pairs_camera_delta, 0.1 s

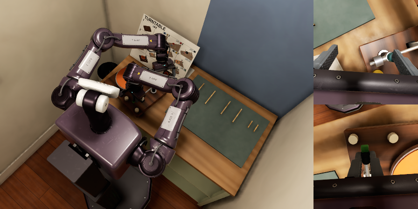R -119 -31 1331, -6 46 88, -69 -66 30, 15. L 45 -142 1373, 10 81 58, -94 27 -21, 110. Base. Camera 1293, 6 -47 -88

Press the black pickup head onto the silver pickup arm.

R: position x=+0 y=+6 z=+11 rotation rx=-0.2 ry=+0.0 rz=-0.1 grip=-8 | L: position x=-1 y=+3 z=+4 rotation rx=+0.1 ry=+0.3 rz=-0.2 grip=+1 | base forward=+0 left=+0 turn_left=+0.0
